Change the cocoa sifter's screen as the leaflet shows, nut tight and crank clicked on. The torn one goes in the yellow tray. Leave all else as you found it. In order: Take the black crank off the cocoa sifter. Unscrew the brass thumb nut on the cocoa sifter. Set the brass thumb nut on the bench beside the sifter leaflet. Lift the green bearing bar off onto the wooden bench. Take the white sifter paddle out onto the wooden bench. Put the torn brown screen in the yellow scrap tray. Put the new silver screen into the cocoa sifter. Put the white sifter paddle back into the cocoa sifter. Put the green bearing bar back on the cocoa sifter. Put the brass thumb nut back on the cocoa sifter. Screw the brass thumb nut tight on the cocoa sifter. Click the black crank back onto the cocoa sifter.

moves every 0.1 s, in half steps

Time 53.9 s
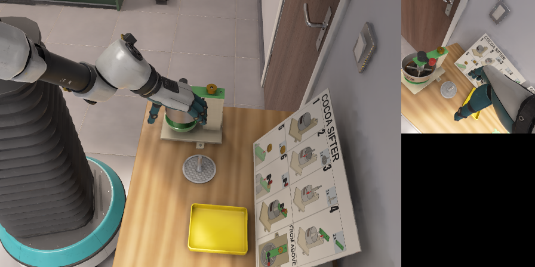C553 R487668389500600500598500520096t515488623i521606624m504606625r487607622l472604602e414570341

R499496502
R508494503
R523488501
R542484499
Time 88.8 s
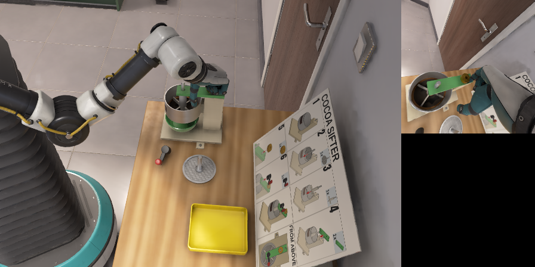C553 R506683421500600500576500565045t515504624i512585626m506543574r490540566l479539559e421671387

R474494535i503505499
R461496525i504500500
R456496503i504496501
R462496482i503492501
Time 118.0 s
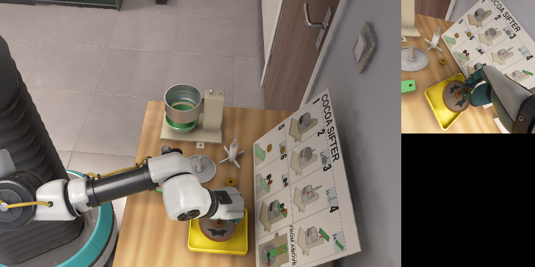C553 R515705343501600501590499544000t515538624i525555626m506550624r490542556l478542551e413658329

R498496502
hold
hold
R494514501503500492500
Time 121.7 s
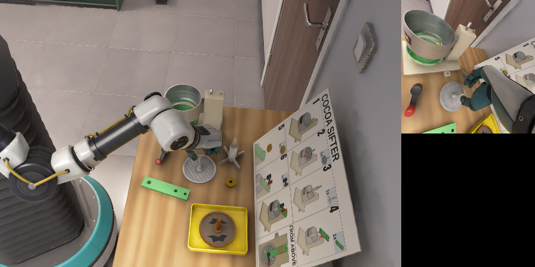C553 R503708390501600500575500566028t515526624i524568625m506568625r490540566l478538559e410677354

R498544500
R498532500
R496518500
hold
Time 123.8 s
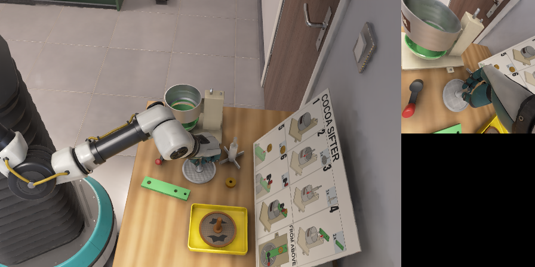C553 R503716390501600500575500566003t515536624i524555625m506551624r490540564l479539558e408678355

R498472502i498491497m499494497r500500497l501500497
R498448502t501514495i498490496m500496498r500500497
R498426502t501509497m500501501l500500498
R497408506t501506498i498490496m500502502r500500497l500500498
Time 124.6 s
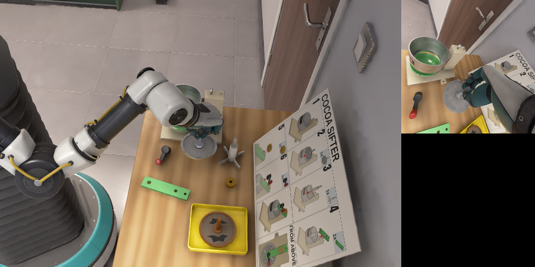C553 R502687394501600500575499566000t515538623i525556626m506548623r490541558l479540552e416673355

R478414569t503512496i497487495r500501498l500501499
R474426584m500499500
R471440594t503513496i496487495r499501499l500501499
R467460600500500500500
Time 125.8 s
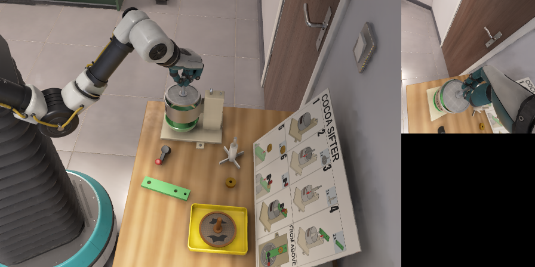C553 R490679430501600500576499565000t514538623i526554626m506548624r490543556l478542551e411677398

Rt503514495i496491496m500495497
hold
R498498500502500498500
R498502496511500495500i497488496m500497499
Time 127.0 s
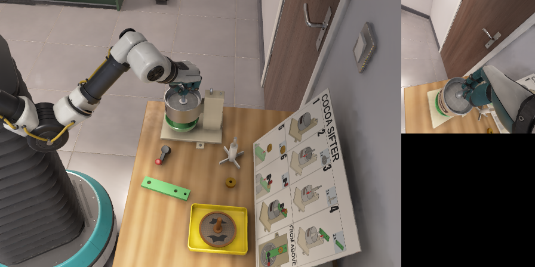C553 R490689430504599509575491565000t515539623i525556626m506546623r490543556l478542551e405683390

R498528500
R498524500t501513495m500498499
R496518502
R496514500
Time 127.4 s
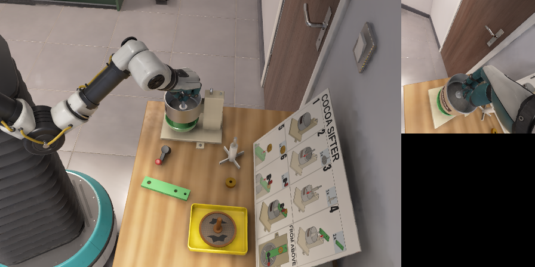C553 R490695430504599509575491565000t514539623i525556626m506546623r490543556l478542551e402684389

R498510500500500498500
R498506500
hold
hold
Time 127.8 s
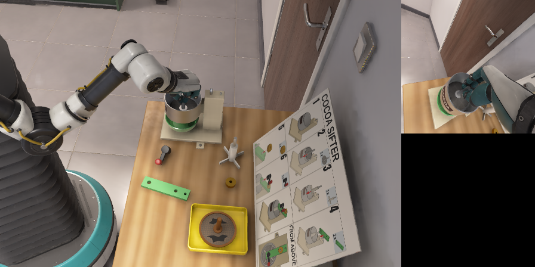C553 R490696430505599510575490565000t514539623i525556626m506546623r490543556l478542551e402684389

R498500502t501507498i498494498m500499500
Rt501500500i500500501m500500501
R498498502t500498500i500502500m500502500
R496494502t500496500i500504499m500505500
R496480502t499489500i500511498m501518500r500499502l500499501
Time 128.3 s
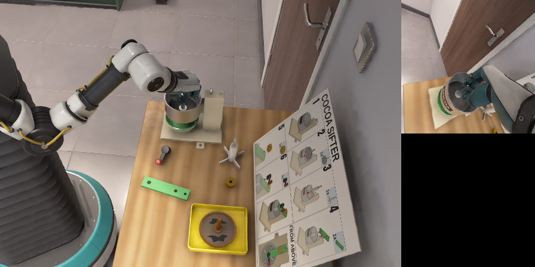C553 R490696430505599509575490565004t515535623i525559626m506549623r490543556l478542551e402684389

R498462502t500480501i498521498m501528501r500500504l501497503
R500438500500502500500t500486501i498514499m500529500r500499504l500499504
R505426493498504502500t501494501i499506500m499513501r501497504l501499503
R524426479498508502500i500498500m499501501r500498504l501499505
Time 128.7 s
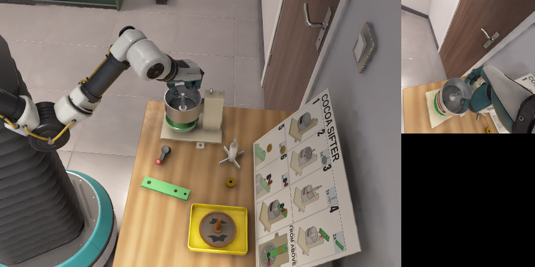C553 R491684429505600509576491564042t515520625i524575625m506578624r490540561l478540555e406682390

R546440462496510502500m500495501r500499505
R564466446496512502500l500500504
R577486437494514503500l500500502
R581506432494516503500r500500501
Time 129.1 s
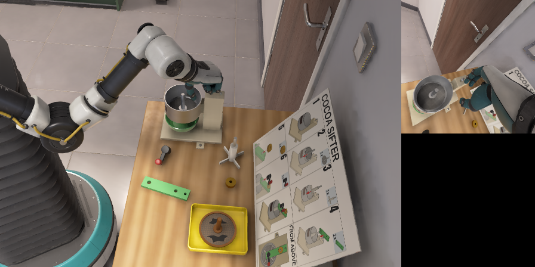C553 R505679418503600505582495557038t515521625i524573625m506573625r490540566l479539559e418674384

R581518434494516503500
R577530437496516502500
R573540439496514502500
R564550446496512500500
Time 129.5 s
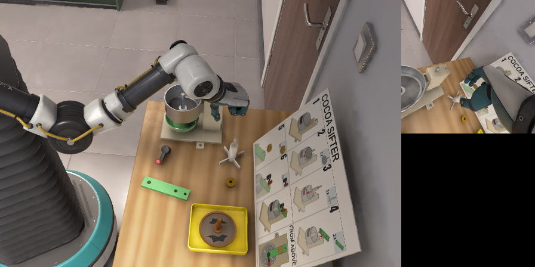C553 R521686405500600502587498548038t515520625i524573625m506573625r490540566l479539560e426667379

R551556458496510498500
R531556474496508498500
R515550488496506498500
R502530498
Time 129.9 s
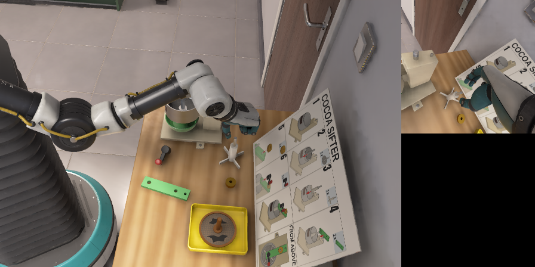C553 R527697400500600500590500544038t515520625i524573625m506573625r490540566l479539560e429664379

hold
hold
R496496500500500500500
hold
R498510502
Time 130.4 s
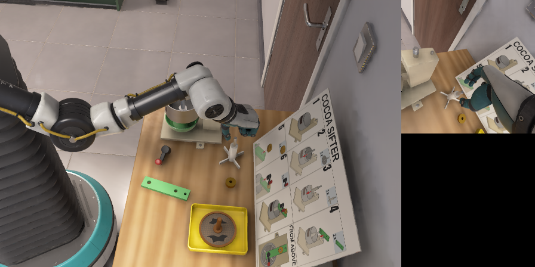C553 R527698400500600500590500544038t515520625i524573625m506573625r490540566l479539560e428665379

R498534502
R496556502
R496562500
R496556500
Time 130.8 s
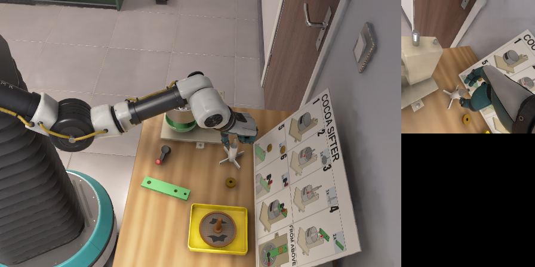C553 R527707400500600500590500544038t515520625i524573625m506573625r490540566l479539560e427666380

R496542500
R496524502
hold
hold
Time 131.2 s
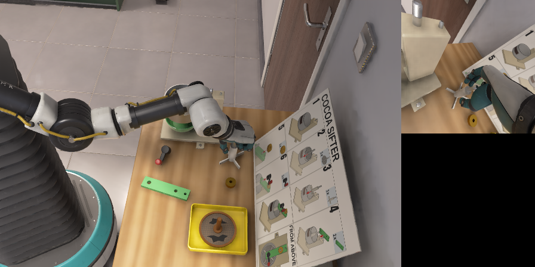C553 R527714400500600500590500544038t515520625i524573625m506573625r490540566l479539560e426667380

hold
Rt500513499i500489500m500489500
Rm500488500
R498496500t500505499m500492500
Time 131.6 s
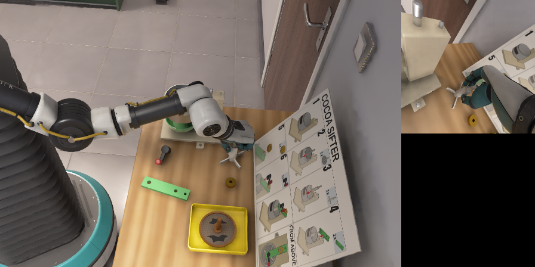C553 R527714400500600500590500544018t515531624i524564625m506563625r490540566l479539560e426667380

Rt500505499i499499500m500499499
Rt501510497i499498499m500498498r500500497l500501498
Rt502517495i499495498m499494497l501500497
R498486500t501514496i499493498r500500497l501501497
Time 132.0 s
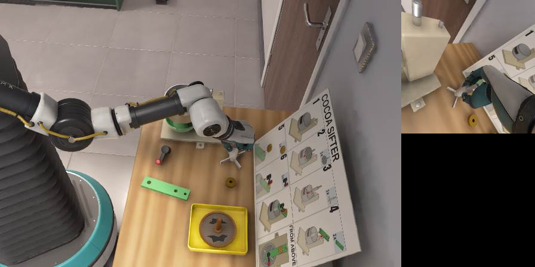C553 R527714400500600500590500544015t516534623i524563625m506564624r490540563l479539557e426667380

R498468500m499492497r500500497l501501498
R496444500i499492498m500492497r500500497l501500498
R494422503500498500500t501513496r500500497l500500498
R491404507500494500500r500500497l500500498
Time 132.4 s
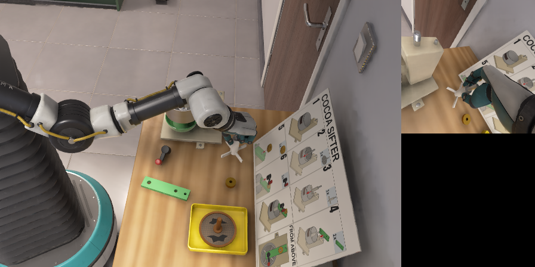C553 R527703400501600500590499544014t515534624i524562625m506563624r490540560l479540555e427666379

R485390512500492500500
R476384519500490500500r500501497l500501498
R467388526500490502500
R456392535500488502500
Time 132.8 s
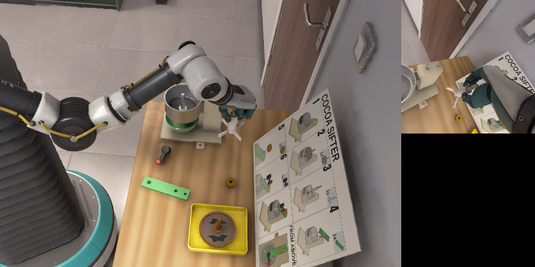C553 R522681404501600500586499550014t515534624i524562625m506563624r490541557l479541552e429664379

R447400544500488500500r500501499l500501499
R438412552500488500500
R428422559500488502500
R421436566500488502500m500493498r499501499l500500499
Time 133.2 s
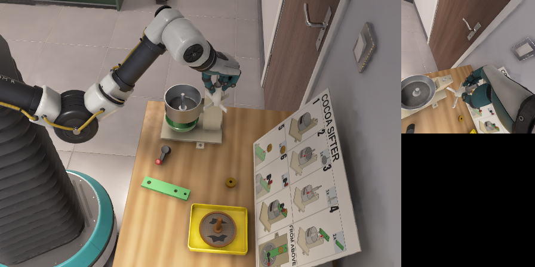C553 R510665414501600500582499557014t515534624i524562625m506563624r490542556l478542551e429664384

R418450570500488502500
R416474572500488502500
R419502568500490502500
R432532556500492502500
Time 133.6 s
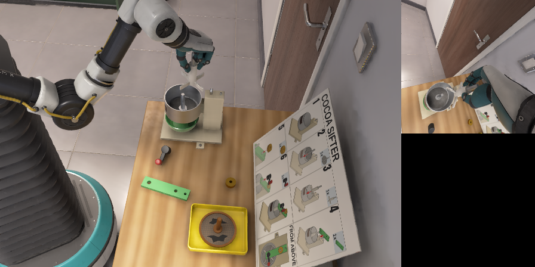C553 R494662427501600500578499563014t515534624i524562625m506563625r490542556l478542551e422668396

R454554538500494500500
R476562519500494500500
R491556507t500509498i499496499m500495498r500501500
R496534502
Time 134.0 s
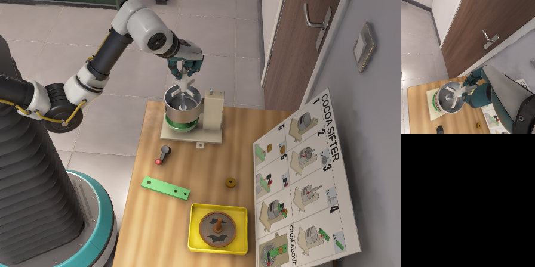C553 R490674431501600500576499565015t515533624i524562625m507563625r490543556l478542551e414674399

R498514502
R496500502
hold
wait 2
R496500500498500500500
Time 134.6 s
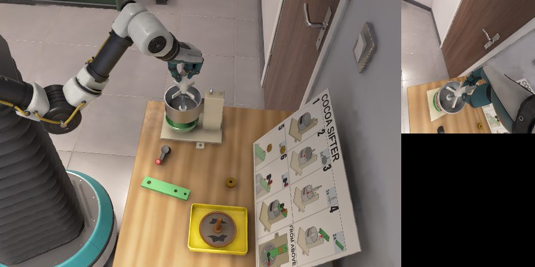C553 R490675431501600500576499565015t515533624i524563625m507563625r490543556l478542551e413675399

R496506498498500502500
R494508499498500502500
R496508498
R496508502
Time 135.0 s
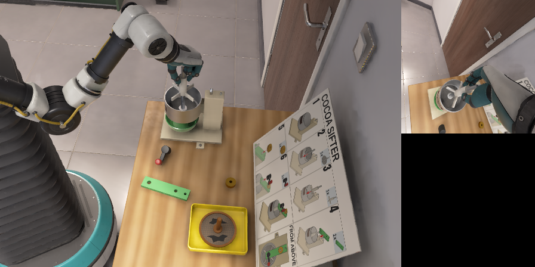C553 R489677430499600499576501565015t515533624i524563625m507563625r490543556l478542551e412676399

R498510502
R498510502
R498508500
R496508500
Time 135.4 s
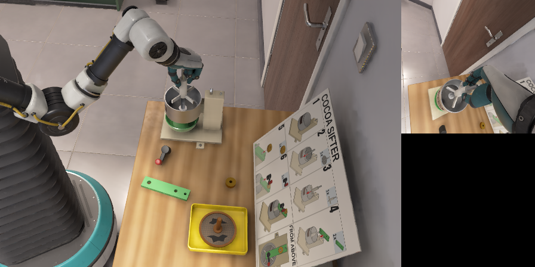C553 R489679430499600499576501565015t515533624i524563625m507563625r490543556l478542551e411677398

R496508500
R496508500
R498508500
R498508502
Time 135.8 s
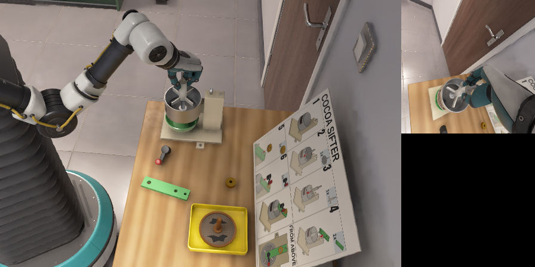C553 R489682430499600499576501565015t515533624i524563625m507563625r490543556l478542551e410678397

R498508502
R496508502
R496510500
R496510500
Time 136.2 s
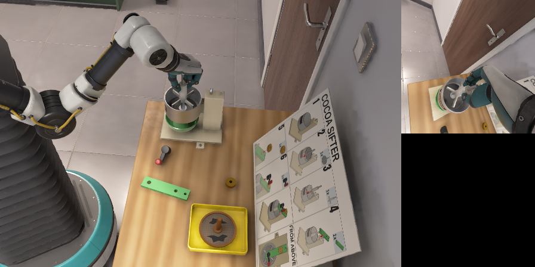C553 R489684430500600499576501565015t515533624i524563625m507563625r490543556l478542551e409679397

R498510500
R498508500
R498508500
R498508502
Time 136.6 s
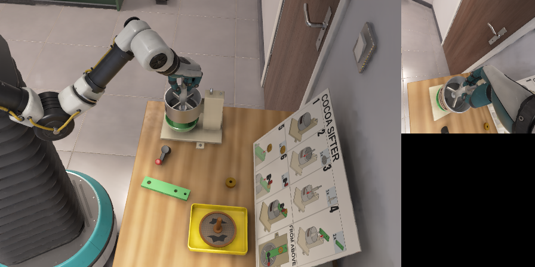C553 R489687430499600499576501565015t515533624i524563625m507563625r490543556l478542551e408679396

R496508502
R496508502
R496508500
R498508500
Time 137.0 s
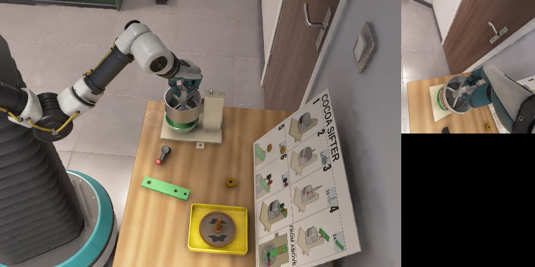C553 R489689430499600499576501565015t515533624i524563625m507563625r490543556l478542551e407680396

R498510500
R498510500
R496508500
R498508502
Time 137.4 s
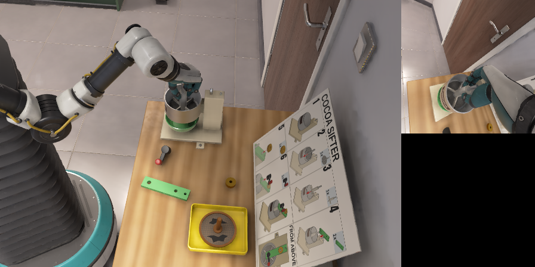C553 R489692430499600499576501565015t515533624i524563625m507563625r490543556l478542551e406681396

R498508502
R496508500
Rt500512496
Rt500514495i499495498m499494498
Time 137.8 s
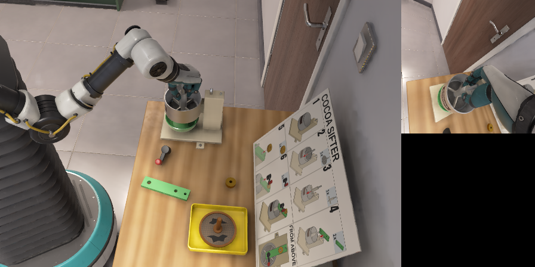C553 R489692430500600500576500565014t515533624i523562625m507563625r490543556l478542551e405681395

Rt500515495i499494498
hold
Rt500510497i500496499m500495499
R498504500t500503500i500499500m500499500
Rt500499500i500501500m500501500
R498502500t500497500i500504500m500503500
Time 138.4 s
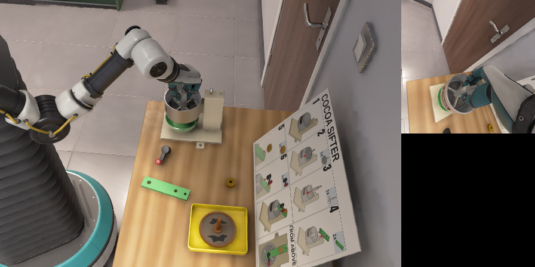C553 R489693430500600500576500565016t515532624i524563625m506564625r490543556l478542551e405681395

R498494500t500494500i500506500m500505500
R496476502t500483500i500515500m500514500r500499502l500499501
R496452502t500486500i500511500m500511500r500498506l501498505
R496426502i500507500r500499504
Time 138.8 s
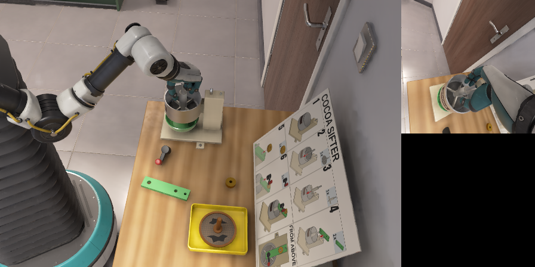C553 R489689430499600499576501565042t515519624i524576625m506575625r490542558l478540552e406680396

R498412498r500497504l501498504
R497416490500496500500r500498504l500499504
R493436477500494500500l500500504
R486474447500490500500
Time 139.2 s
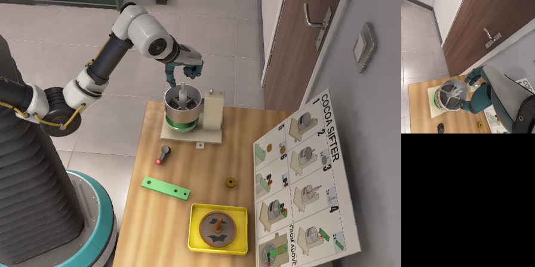C553 R489675429500600499575501566046t514516624i524577625m506577625r490539563l478539558e413676396

R483508419500486500500r500501502
R480540402500480500500
R480554400500476500500
R478564400500474500500
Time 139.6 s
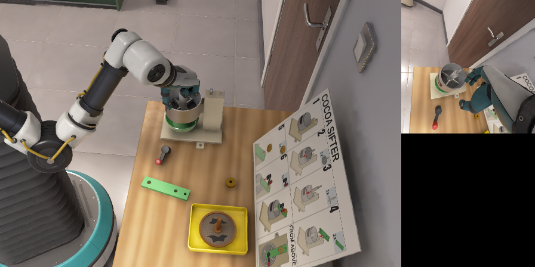C553 R486680410500600499566501576046t514516624i524577625m506577625r490540566l478539559e412678368

R477566404502472500500
R477570408502472502500
R479572410502472502500
R482576412502472500500
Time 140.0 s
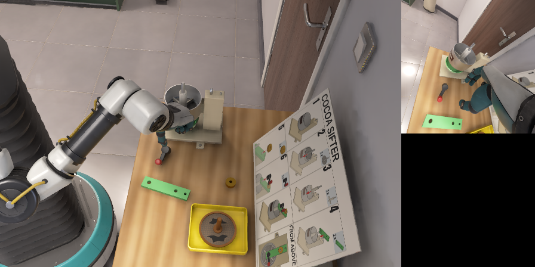C553 R482694391500600499550501587046t514516624i524577625m506577625r490540566l478539560e405670335

R484580415502474498500
R485582425502478500500
R487582437502482500500
R491572461500488500500
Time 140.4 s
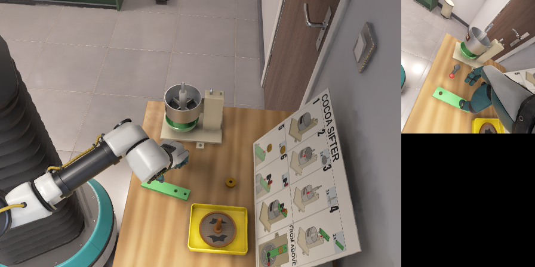C553 R480711376500600501535499594046t514516624i524577625m506577625r490540566l478539560e400661322

R496558480500492500500
R498532496
R498508500
hold
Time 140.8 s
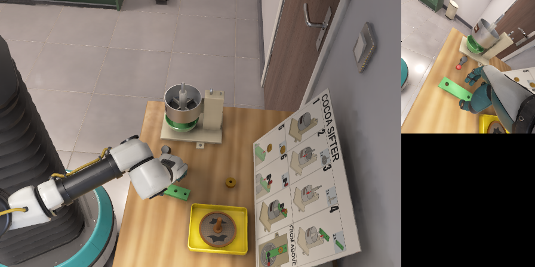C553 R479719373500600501532499595046t514516624i524577625m506577625r490540566l478539560e399664324

hold
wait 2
R500496502
R502496502
hold
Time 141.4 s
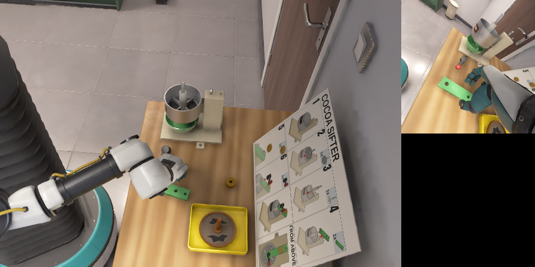C553 R480719373500600501532499595046t514516624i524577625m506577625r490540566l478539560e399664324

hold
hold
R498516502
R496532502
R496538502
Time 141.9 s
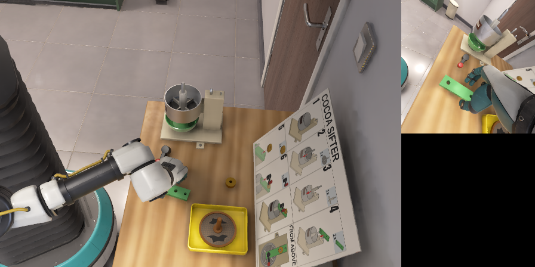C553 R479723373500600501532499595046t514516624i524577625m506577625r490540566l478539560e399666326

R498528502
R500516502
hold
Rt500501500
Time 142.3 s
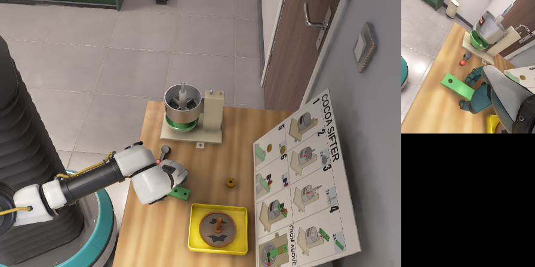C553 R480726373500600501532499595047t515516624i524577625m506577625r490540566l478539560e398669328

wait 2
Rt500512500i500489500m500489500
hold
Rt500512500i500490500m500490500
R498502504500500500500t500504500m500502500
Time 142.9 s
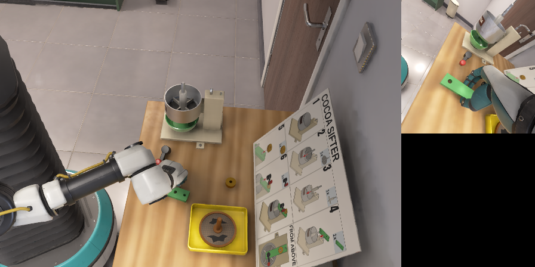C553 R480726373500600500532500595030t515522625i524567625m506567625r490540566l478539560e398669328

Rt500504499i500499500m500499499
Rt501513497i499496499m500494498r500500498l501500498
Rt502522494i498492497m500489496r500500497
Rt502523494i498490497l501500497
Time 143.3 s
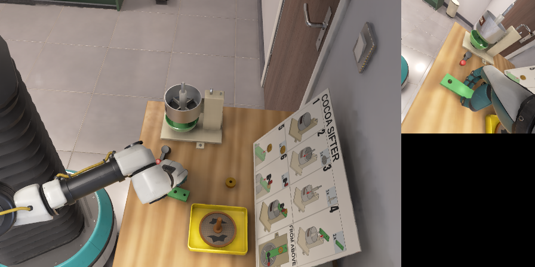C553 R480726373500600500532500595028t515524624i524566625m506566625r490540564l479539558e398669328

R498492502t502523493i499489497m500490496r500500497
R498474502m500490497r500500497l501500498
R503444508502498498500l501500498
R506416517500496498500t502522494r500500497l500500498
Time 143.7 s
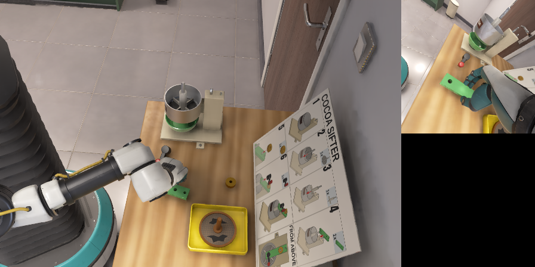C553 R480722373500600500531499595027t515525624i524566625m507567625r490540561l479539555e399666326

R512402535500494500500
R521400556500492500500m499488496r500501497l500500498
R528404571500490500500
R534410583500488500500
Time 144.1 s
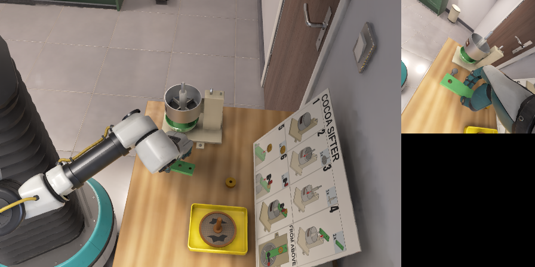C553 R483703383501600500526499596027t515524624i524566625m506566625r490541558l479539553e406665330

R536416586500488502500m499489496r500501499l500501499
R537420592500486500500
R537424594500486500500
R537428596498488500500t503522494r499501499l500501499
